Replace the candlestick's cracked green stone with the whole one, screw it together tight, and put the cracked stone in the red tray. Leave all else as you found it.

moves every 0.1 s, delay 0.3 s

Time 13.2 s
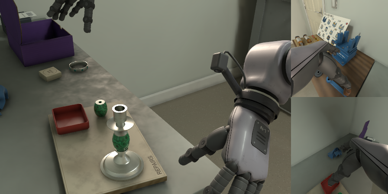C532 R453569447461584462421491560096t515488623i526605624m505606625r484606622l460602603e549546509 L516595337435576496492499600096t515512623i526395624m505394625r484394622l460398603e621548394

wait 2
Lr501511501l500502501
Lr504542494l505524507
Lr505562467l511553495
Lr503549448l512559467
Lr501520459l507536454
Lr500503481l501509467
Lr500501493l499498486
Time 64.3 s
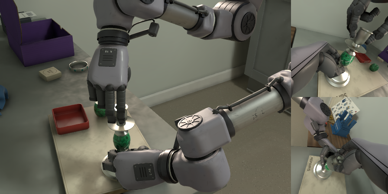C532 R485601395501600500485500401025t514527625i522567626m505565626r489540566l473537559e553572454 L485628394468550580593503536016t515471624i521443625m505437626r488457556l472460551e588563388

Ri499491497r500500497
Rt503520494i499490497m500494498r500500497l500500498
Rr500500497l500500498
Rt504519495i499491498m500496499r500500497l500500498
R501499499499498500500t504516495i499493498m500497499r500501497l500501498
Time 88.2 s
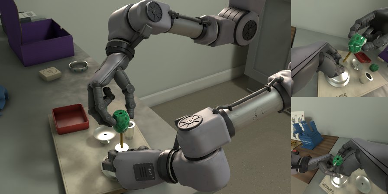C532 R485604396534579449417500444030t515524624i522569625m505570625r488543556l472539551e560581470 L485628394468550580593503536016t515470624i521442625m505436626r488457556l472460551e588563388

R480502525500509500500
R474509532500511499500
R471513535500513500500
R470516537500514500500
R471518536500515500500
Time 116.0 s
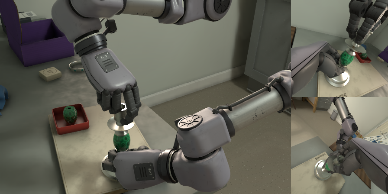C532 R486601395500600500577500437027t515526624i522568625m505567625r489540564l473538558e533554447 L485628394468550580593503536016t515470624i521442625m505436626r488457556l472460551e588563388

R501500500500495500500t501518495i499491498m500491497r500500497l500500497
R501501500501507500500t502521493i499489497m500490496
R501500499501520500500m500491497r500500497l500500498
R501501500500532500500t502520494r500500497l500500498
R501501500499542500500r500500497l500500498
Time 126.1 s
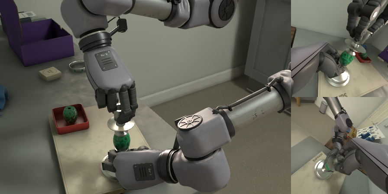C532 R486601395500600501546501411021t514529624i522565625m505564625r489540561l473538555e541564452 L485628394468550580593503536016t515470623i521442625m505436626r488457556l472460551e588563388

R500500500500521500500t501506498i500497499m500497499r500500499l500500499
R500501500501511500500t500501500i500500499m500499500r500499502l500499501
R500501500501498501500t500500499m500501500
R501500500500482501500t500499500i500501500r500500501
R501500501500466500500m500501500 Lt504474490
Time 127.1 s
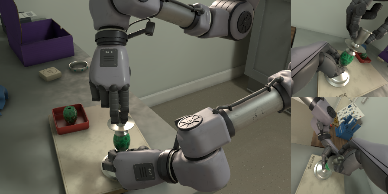C532 R486601395499600500514500401026t514526624i522567625m505566625r488541558l473538554e549570454 L485628394468550580593503536016t515470623i521442625m505436626r488457556l472460551e588563388

R501500500500457499500m500496500
R501499500500468500500t500500501
R501499500500479500500t500507498i500497499m500497499r500500499l500500499
R501500500501488500500t501515496i499493499m500493498r500500497l500500497
R501500500500497500500t502521493i499491498m500491497
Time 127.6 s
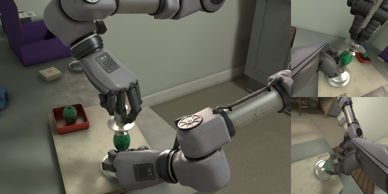C532 R486601395500600500588500452026t515527624i522567625m505567625r489540566l473538560e530548444 L485628394468550580593503536016t515470623i521442625m505436626r488457556l472460551e588563388

R501500500500510500500t501519494r500500497l500500498
R501500500500522500500t501520493i499490497m500492497r500500497l500500498
R501500500500534500500t502520494l500500498
R501500500500543500500r500500497l500500498
R500500500500550500500l500500498
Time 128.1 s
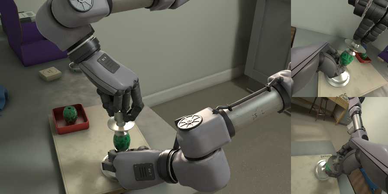C532 R486601395500600500595500468021t515529624i522566625m505564624r489540563l473538557e528541441 L485628394468550580593503536016t515470623i521442625m505436626r488457556l472460551e588563388

R500500500500553500500t502518495i499491498m500493498r500501497l500501498
R501500500499554500500t502517495i499492498l500501498
R501500500499554500500t502516496r500501498l500501498
R500500500500543500500t502514496i499493498m500494498r500501499
R500500500500530501500t502512497i500494498m500495498r500501499l500501499
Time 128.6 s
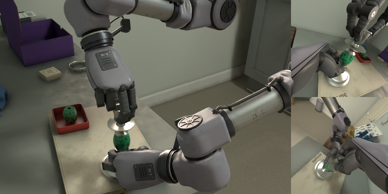C532 R486601395500600501549500413021t515529624i522565625m505565624r489540559l473538554e542565453 L485628394468550580593503536016t515470623i521442625m505436626r488457556l472460551e588563388

R500500500500519501500t501505499i500498500m500498500
R500500500501510500500t499500500i500500501m500501500r500499501l500500501
Ri500501500l500499501
Rt500500499
Rt500500499i500501500m500501500
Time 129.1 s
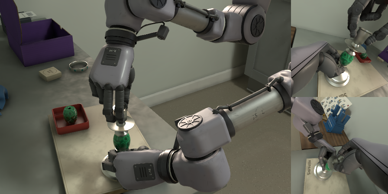C532 R486601395500600499472499404022t515529624i522566625m505565625r488542556l472540551e559574453 L485628394468550580593503536016t515470623i521442625m505436626r488457556l472460551e588563388

Rt500498500i500502500m500502500
Rt500493500i501505500m500506500r500500502l500500501
Rr500499505l500499504
Rt500496500r500499506l500499505
R501501500500499500500r500500505l500499505
R501501500500489500500m500501500r500500504
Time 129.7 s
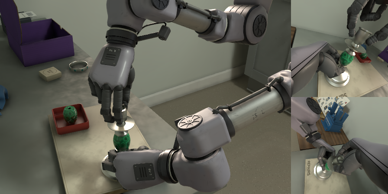C532 R486601395500600500469500405027t515526624i522569626m505568625r488541557l473539552e560574452 L485628394468550580593503536016t515470623i521442625m505436626r488457556l472460551e588563388

R500500500500476500500l500500502
R500500501500463500500
R500500501500452500500
R500500501500447499500
R499499500500446499500t500501500i500498500
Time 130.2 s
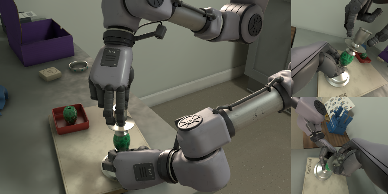C532 R486601395500600500485500401037t515520624i523573626m505573625r489540566l473538559e556573453 L485628394468550580593503536016t515470623i521442625m505436626r488457556l472460551e588563388

R500499501499449499500t500504500i500495500m500496500
R500499500500453499500t500505500i499495500
R501500500500460500500i499494500m500496500
R501499500500471500500t500504500m500496500
R501500501500482500500t500503500m500496500
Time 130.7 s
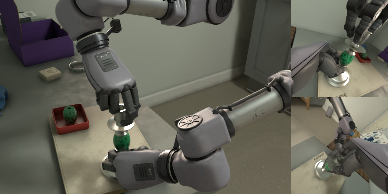C532 R486601395500600500571500430035t515522624i523570626m505572625r489540566l473538559e535557449 L485628394468550580593503536016t515470623i521442625m505436626r488457556l472460551e588563388

R501499501500490500500t500501500m500499500
R501500500501500500500t501506498i500494498m500499499r500500499l500500499
R500501500501513500500t501514496i499490497m500495498r500500497l500500497
R500501500500526500500t502520494i499488496m500492497
R501500501500538500500r500500497l500500498
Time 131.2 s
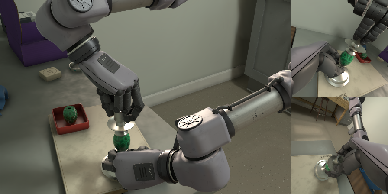C532 R486601395500600500596500471025t515526624i522566626m505566625r489540566l473538559e527539440 L485628394468550580593503536016t515470623i521442625m505436626r488457556l472460551e588563388

R501500501500545500500t503519494i499487496r500500497l500500498
R500501501500550500500m500493498l500500498
R500500500499553500500r500500497l500500498
R501500500499555500500t503518495l500501498
R501500500500551500500i499488497m500494498r500501497l500501498
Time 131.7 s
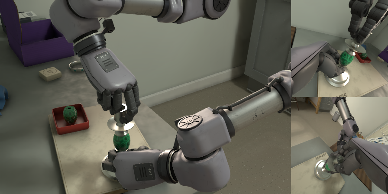C532 R486601395500600501568501427021t514529624i522565625m505564624r489540562l473538556e536558449 L485628394468550580593503536016t515470623i521442625m505436626r488457556l472460551e588563388

R501500500500541500500t503516495i499489497l500501498
R500500500500527501500t502511497i499492498m500496498
R500500500500516501500t501503499i500498499m500499499r500499501l500500501
R500500500501503500500t500499500i500501500m500501500
R500500500501487500500
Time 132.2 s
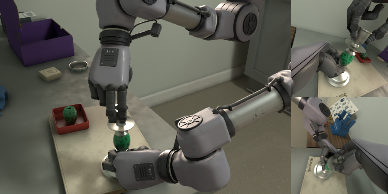C532 R486601395501600500483500401021t514528624i522565626m505564624r488541557l473539553e556573454 L485628394468550580593503536016t515470623i521442625m505436626r488457556l472460551e588563388

R500500500500473500500i500501500m500501500
R500501501500459500500t500500499m500501500
R501501501500449500500t500497500i500503500m500504500
R500500500500447500500t500494500i501506499m500506500r500500503l500499502
R500499500500445499500t501500501i500497500m500499501r500500508l500499506
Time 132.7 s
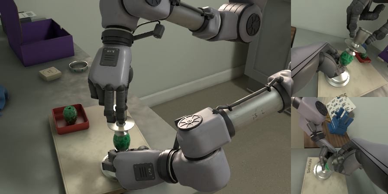C532 R486601395500600500483500402025t514526624i522566626m505565624r489540558l473539553e555572454 L485628394468550580593503536016t515470623i521442625m505436626r488457556l472460551e588563388

R500499500500449499500t501504501
R501499500500453499500i500496500
R502500501500463499500t500501500m500499500l500500501
R500499501500474500500t501508498i500495499m500497499r500500499l500500499
R501500501500485500500t501516495i499491497m500493497r500500497l500500497
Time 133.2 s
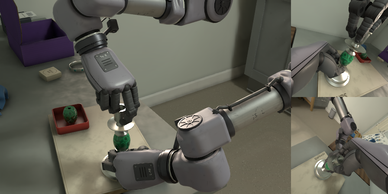C532 R485601395499600500575500433028t515525624i522567626m505567625r489540565l473538559e534555448 L485628394468550580593503536016t515470623i521442625m505436626r488457556l472460551e588563388

R501499500500492500500t501517495i499490497m500492497
R501500500501505500500t501517495i499490497m500492497r500500497l500500498
R500500499501517500500r500500497l500500498
R500500500500530500500r500500497l500500498
R501500500499540500500r500500497l500500498
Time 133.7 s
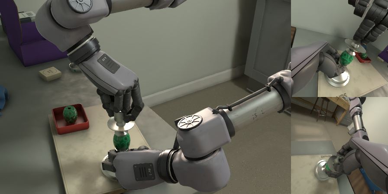C532 R486601395500600500596500471021t515529624i522565625m505565625r489540564l473538557e527538440 L485628394468550580593503536016t515470623i521442625m505436626r488457556l472460551e588563388

R501500501499547500500
R500500500500552500500t502515496i499491498m500493498r500501497l500501498 Lt504475491i499518491
R500500500500554500500
R500500500500554500500t503514496i499492498m500494498l500501498
R500500500500548500500t502512497i499493498m500495498r500501499
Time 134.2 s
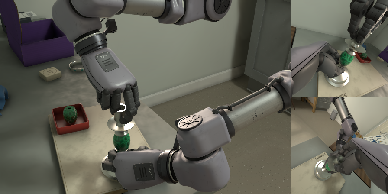C532 R486601395500600500571500429021t514529624i522564625m505564625r489540559l473538554e537559450 L485628394468550580593503536016t515470623i521442625m505436626r488457556l472460551e588563388

R500500500500537501500t502510497i499494498m500496498l500501499
R500500500500523501500t501506499i500497499m500498499
R501500500500512500500t500501500i500499500m500499500r500499500l500500501
R500500501500505500500t499500500i500501500m500501500
hold
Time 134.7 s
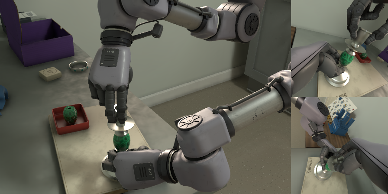C532 R486601395500600500480500402021t515528624i522565625m505564625r488542557l472539552e557573453 L485628394468550580593503536016t515470624i521442625m505436626r488457556l472460551e588563388

R501500500t500500499i500501500m500501500
Rt500499500i500501500m500501500
Rt500495500i500504500m500504500
Rt500493500i501506500m500507500r500499504l500499503
Rt500495500r500499506l500499504
Rt500498500r500499506l500499505
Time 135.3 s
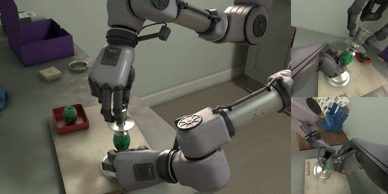C532 R486601395500600500469500405025t515526624i522567626m505566625r488541557l472539552e560574452 L485628394468550580593503536016t515470624i521442625m505436626r488457556l472460551e588563388

R501501500500494500500r500500505l500499504
R501501500500482500500
R500500501501468500500r500501502
R500500501501456500500
R500500501500448499500r500500501
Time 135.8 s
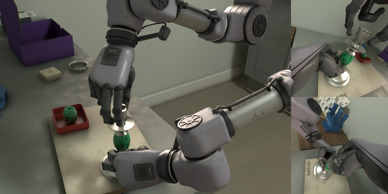C532 R486601395500600499472500404038t515520624i523573626m505573625r489539564l473538558e559574453 L485628394468550580593503536016t515470624i521442625m505436626r488457556l472460551e588563388

R500500501499445499500
R500499500499446499500t500503500i500496500m500497500
R501499500500451499500t500505500i499494500m500495500
R501499500500456500500
R501500500500466500500t500504500i500495500m500495500
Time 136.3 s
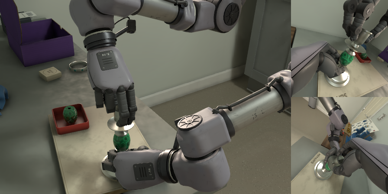C532 R486601395500600500550500413038t515520624i523573626m505573625r489540566l473538559e540563452 L485628394468550580593503536016t515470624i521442625m505436626r488457556l472460551e588563388

R500500501500477500500t500504500m500496500
R501500501501488500500
Rt501502499i500497499
R501500500500508500500t501508498i500494498m500497498r500501498l500500498
R500500500500521500500t501513497i499492498m500495498r500500497
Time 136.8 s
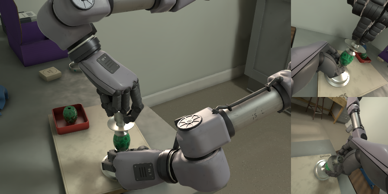C532 R486601395500600500593500464026t515526624i522566626m505566625r489540566l473538559e528541441 L485628394468550580593503536016t515470624i521442625m505436626r488457556l472460551e588563388

R500501501500534500500t501513497r500500497l500500497
R500500500500543500500t502513497i499491498m500494499r500500497
R501500501500548500500m500494498r500500497l500500498
R501501500499552500500r500500497l500500498
R501501500499554500500t501511497i499492498m500495498r500500497l500500498
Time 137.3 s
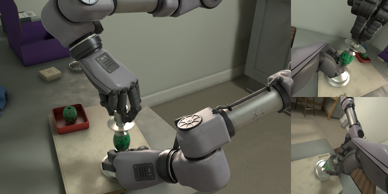C532 R485601395500600500583500444021t515529624i522565626m505564625r489540563l473538557e532551445 L485628394468550580593503536016t515470624i521442625m505436626r488457556l472460551e588563388

R501500500500553500500t501509498i499493498m500497499r500501497l500501498
R500500500500545500500t501507498i500494498m500498499l500501498
R500500500500532500500t501506498i500495498r500501498
R500500501500519501500t501503500i500498500m500499500r500499500
R500500501500509501500t500501500i500500501m500499500r500499501l500499501
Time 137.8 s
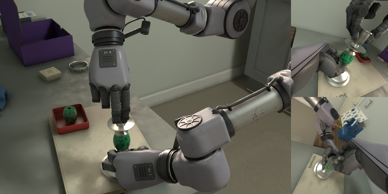C532 R486601395500600500502500400021t514528624i522565626m505564625r488541558l473538553e551571454 L485628394468550580593503536016t515470624i521442625m505436626r488457556l472460551e588563388

R500500500500494500500t501500500i500501500m500501500
R501501500501478500500t500499500
R501501500501464500500i500501500m500501500
R501501500500453500500t499498500i500502500m500502500
R500500501500446499500t500495500i501506500m500506500r500500502l500500501
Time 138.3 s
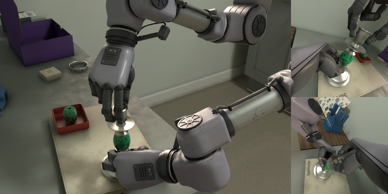C532 R486601395500600499474499404024t515527624i522566626m505565625r489540558l473538553e559573453 L485628394468550580593503536016t515470624i521442625m505436626r488457556l472460551e588563388

R500499501500445499500t501500500i500501499m500501500r500500508l500500506
R500499500499448499500t501503500i500497499
R501500500500452499500t501510498i499492499m500495499r500500504l500500503
R501499500500459500500t500502500i500499500m500499500r500500501l500500501
R501499500500470500500
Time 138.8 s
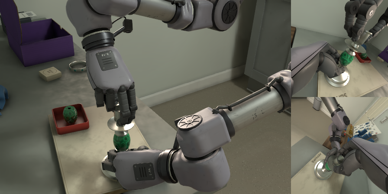C532 R486601395499600501546501411032t514523624i523570626m505569625r489540560l473537554e539562451 L485628394468550580593503536016t515470624i521442625m505436626r488457556l472460551e588563388

R501499500500481500500t500508498i500496499m500497499r500500499
R501500500501490500500t501517495i499492498m500493498r500500497l500500498
R501500500501499500500t502521494i499490498m500491497
R501500500500512500500i499491497r500500497l500500497
R501500500500525500500i499490497m500492497r500500497
